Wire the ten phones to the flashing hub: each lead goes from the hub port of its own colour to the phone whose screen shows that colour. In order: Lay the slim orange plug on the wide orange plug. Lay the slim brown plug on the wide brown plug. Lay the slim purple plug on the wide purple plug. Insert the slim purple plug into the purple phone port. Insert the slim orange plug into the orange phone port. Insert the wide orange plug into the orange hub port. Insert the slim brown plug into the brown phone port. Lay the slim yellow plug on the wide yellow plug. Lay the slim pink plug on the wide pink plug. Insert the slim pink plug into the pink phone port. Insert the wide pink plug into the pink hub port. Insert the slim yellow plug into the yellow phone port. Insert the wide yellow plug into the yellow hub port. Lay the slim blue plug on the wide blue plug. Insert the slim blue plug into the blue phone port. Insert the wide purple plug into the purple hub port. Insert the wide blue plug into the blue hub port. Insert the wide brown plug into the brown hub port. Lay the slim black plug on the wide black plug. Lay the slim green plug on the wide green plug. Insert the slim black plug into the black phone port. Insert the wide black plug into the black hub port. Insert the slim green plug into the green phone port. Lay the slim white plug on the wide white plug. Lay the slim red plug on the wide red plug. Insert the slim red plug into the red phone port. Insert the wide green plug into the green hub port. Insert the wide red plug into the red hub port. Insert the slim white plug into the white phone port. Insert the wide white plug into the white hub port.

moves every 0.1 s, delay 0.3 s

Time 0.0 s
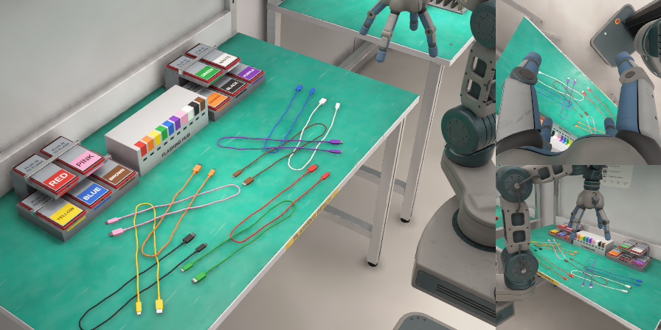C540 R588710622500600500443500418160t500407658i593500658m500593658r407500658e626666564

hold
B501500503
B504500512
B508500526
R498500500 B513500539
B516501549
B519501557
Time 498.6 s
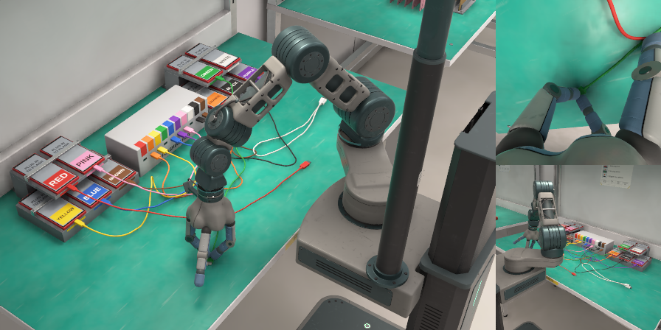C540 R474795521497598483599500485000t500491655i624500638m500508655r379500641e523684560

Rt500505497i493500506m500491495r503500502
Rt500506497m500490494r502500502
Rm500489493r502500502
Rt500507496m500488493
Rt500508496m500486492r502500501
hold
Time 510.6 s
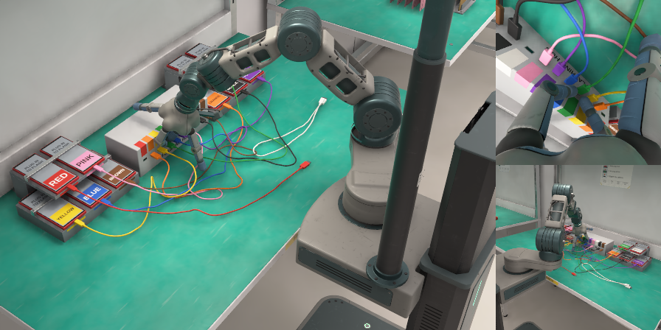C540 R441783614464589527443501418012t500484657i623500639m500516657r377500639e524686586

R507499497499500500500t500511495i496500504m500485492r504500504
R515498492498499500500t500514493i493500506m500480489r507500506
R518499490t500496502i502500498m500505503r498500498
R513502491e511498496
R506504495m500509505
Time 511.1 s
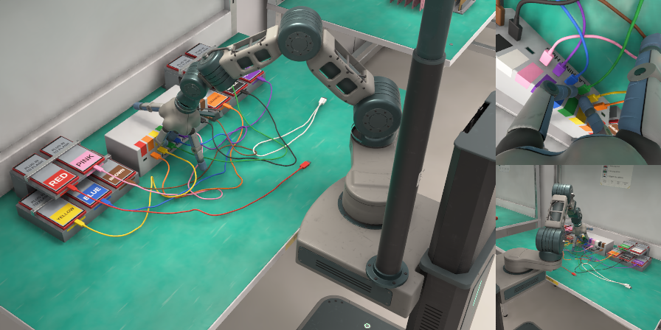C540 R442782614464589526443501418003t500488655i622500640m500511654r378500640e526686586

hold
hold
R500500500t500497500m500503500
Rt500493500m500507500
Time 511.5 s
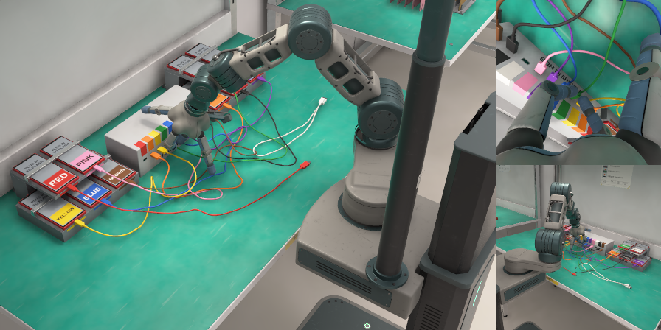C540 R447783610463590525444500417010t500485657i624500638m500514657r376500639e530684584

hold
hold
hold
R503494498m500501500
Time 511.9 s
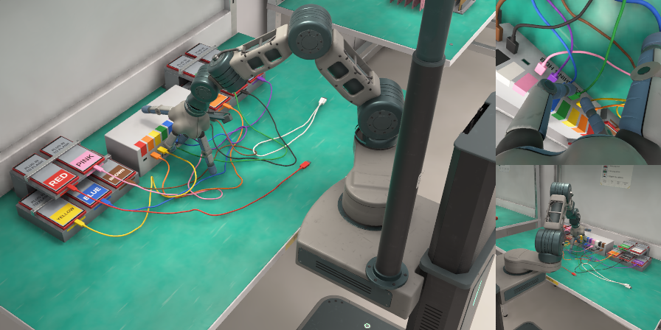C540 R447783610463590525444500417020t500480657i624500638m500519657r376500638e530684585

R506485496
R514481491497500496500
R521484485493500490500
R527488480489500485500
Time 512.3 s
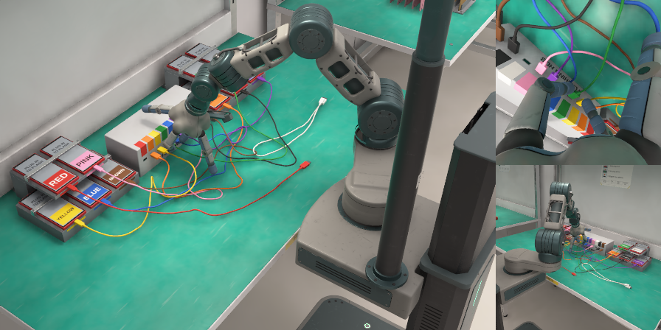C540 R448781610463590525444500417026t500477657i624500638m500522657r376500638e531684584

R531490478487500481500
R530492479488500482500
R526494482489500485500
R518496487492500489500
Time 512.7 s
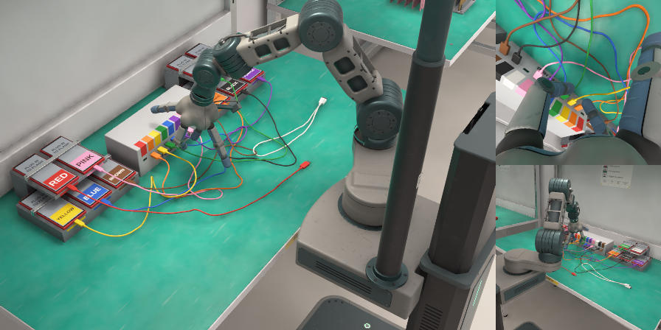C540 R458775603478596514444500417026t500477657i624500638m500522657r376500638e536679584

R511498493495500493500
R506499496497500496500
R503500498
R501500499500500499500
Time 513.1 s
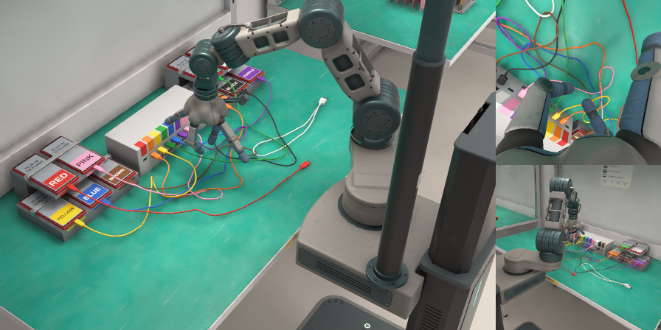C540 R468773596496600503443500418026t500477657i624500638m500522657r376500638e536678586

hold
hold
R490500507503500505500t500505500m500495500
R478500515508500511500
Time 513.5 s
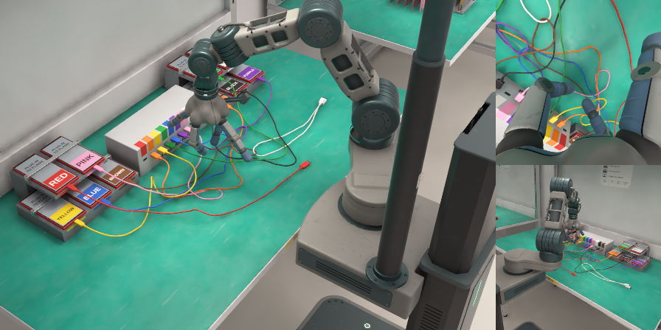C540 R470772595499600500443500418026t500477657i624500638m500522657r376500638e536678586

R467501522512500517500t500502500m500498500
R460501527515500522500t500506497i498500502m500491496r502500502
R461504528515500521500t500501500i499500500m500499500r500500501e498508495
R466508525513500518500t500505498i497500503m500491496r503500502e494513497
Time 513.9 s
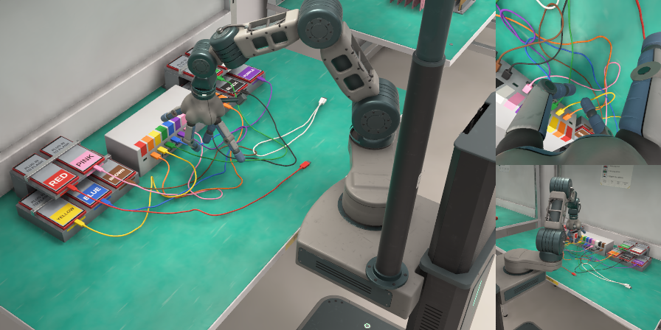C540 R463773599489599507443500418018t500481657i624500638m500519657r376500638e535678585

R476514517509500512500t500509495i493500506m500485492r505500504
R487518510t500498501i501500499m500503502r499500499
R493516505i503500497
R496510502
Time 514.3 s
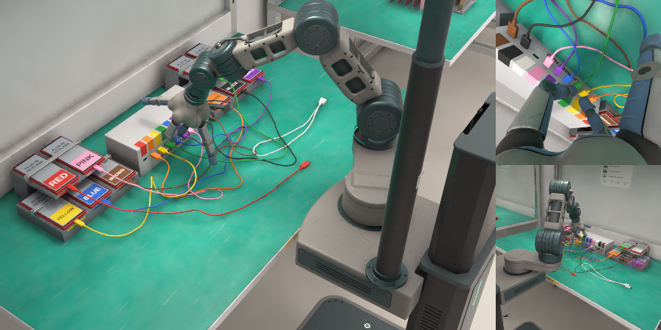C540 R448774609465591524444500417011t500484656i623500639m500514656r377500639e534681584

R499505501
hold
R500501500
R500500500
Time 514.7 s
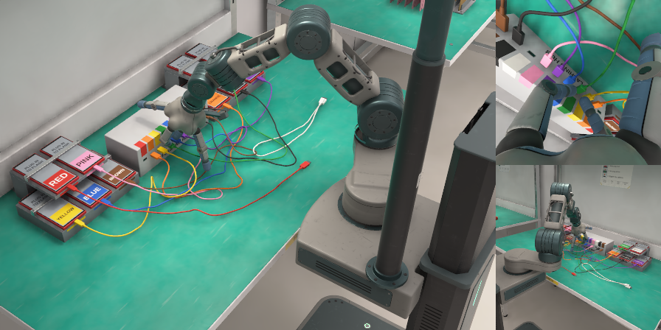C540 R444780612461588527444500417013t500483657i623500639m500516657r377500639e529684585

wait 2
R502502499499500498500t500501499i500500501m500496498
R504503498498500497500t500506497i497500503m500489495r504500503
R507504496498500498500t500502499i499500501m500495498r501500500
R509503494t500506497i496500503m500490495r504500503
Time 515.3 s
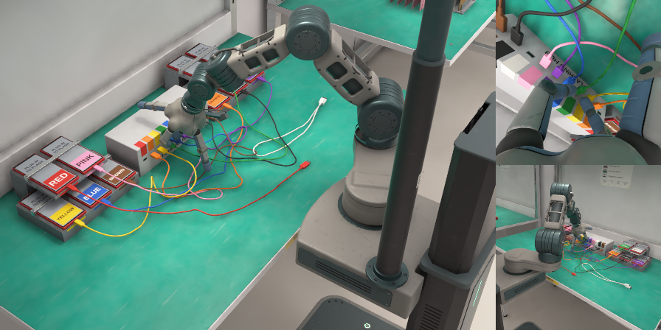C540 R444781612461588527444500417015t500482657i624500638m500517658r376500638e529685585

R507505495t500510495i493500506m500485491r504500504
R503508498t500510495m500485491r505500504
R500509500t500494504i504500496m500511505r496500497
R500507500
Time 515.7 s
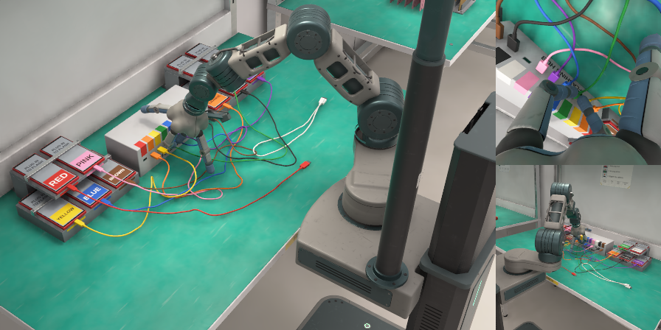C540 R447783611463590525444500417003t500487655i622500640m500509654r379500640e530684585

hold
hold
Rt500504500m500498501
Rt500504501
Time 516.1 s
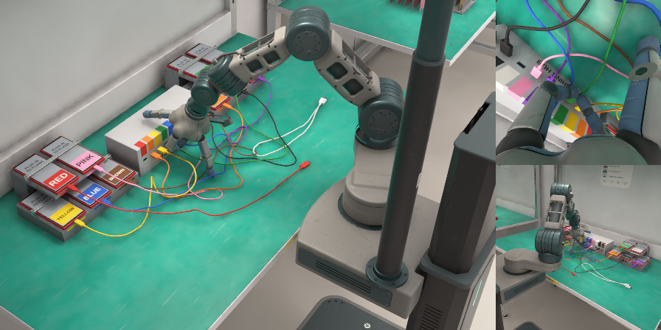C540 R448785610463590525444500417002t500488655i620500642m500508654r380500641e529685585

Rt500504500m500496500
Rt500505500m500496500
Rt500505500m500496500
Rt500505500m500496500
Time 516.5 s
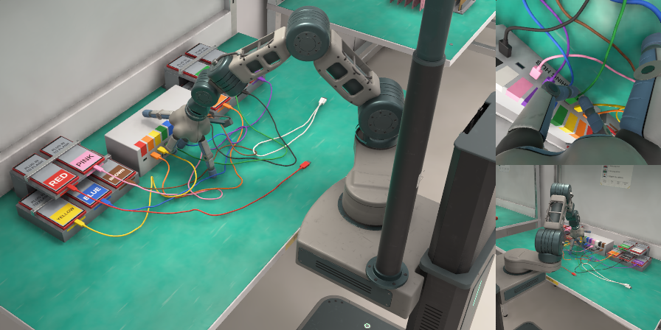C540 R448786610463590525444500417007t500488657i624500638m500514657r376500638e529685585

Rt500505497m500492496
Rt500515491i498500502m500477487r503500503
Rt500523485i496500504m500466476r507500506
Rt500524483i494500505m500464473r507500506
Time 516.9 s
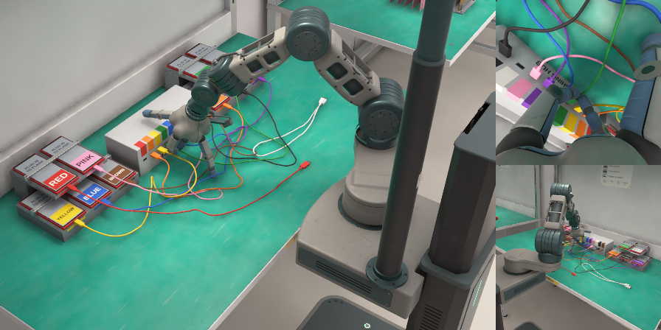C540 R448786610464590525444500417001t500491658i624500638m500511658r376500638e529685585

Ri493500505r507500505
Rt500524484i493500505r507500505
Ri493500505r507500505
Ri493500505r507500505
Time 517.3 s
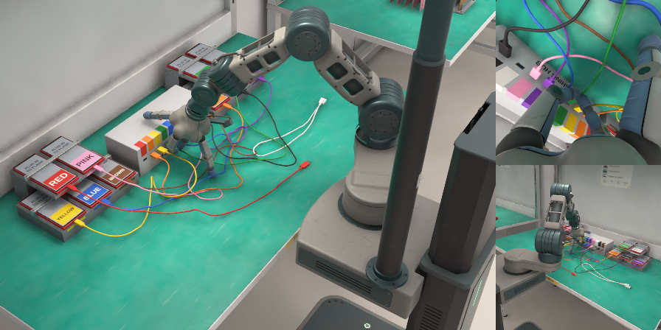C540 R448786610463590525444500417000t500492657i620500641m500510658r381500643e529685585

Ri493500504r507500505
R499500500i493500504r507500504
R497500501i494500504r506500503
R496500503
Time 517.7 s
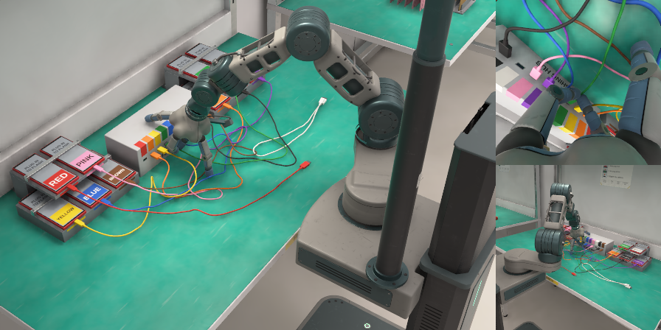C540 R448786610464590525443500417000t500493657i612500647m500509658r390500649e529685585

R494501504i496500503r507500503
R493501505i495500503r508500504
R491500506500500500500i494500503
R489500507i494500503r506500503
